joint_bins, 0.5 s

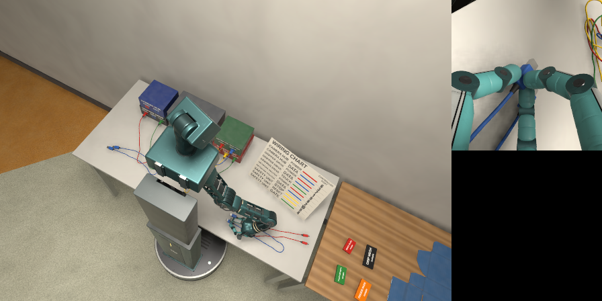R joints 80 19 56 -30 -109 -127, 88 -219 845, 0 80 -59, 87 29 40, 8, tips 0 -16 152, 5 3 147, -14 8 152. Torso joints 786. Base. Camera -345 -269 2449, 44 16 -88, 47 -88 8

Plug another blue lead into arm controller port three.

128 128 131 129 126 125 0 128 127 128 130 129 129 127 129 129 128 128 128 128
